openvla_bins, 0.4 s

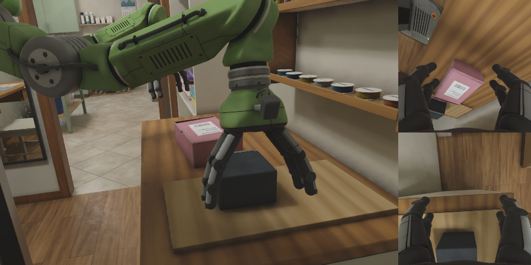R 87 85 435, 9 99 8, -99 10 -13, 126, tips 18 -74 146, 18 74 147, -18 74 147, -18 -74 147. L -98 -144 1017, 21 96 18, 67 -28 68, 105, tips 18 60 147, 18 -61 146, -18 -61 147, -18 61 147. Base. Camera 1193, -6 -94 -32

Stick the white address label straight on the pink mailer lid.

127 128 128 128 128 128 255 128 128 128 128 128 128 128 128 128 128 128 128 128 128 129 128 128 128 212 128 128 128 128 128 128 128 128 128 128 128 128 128 128 128
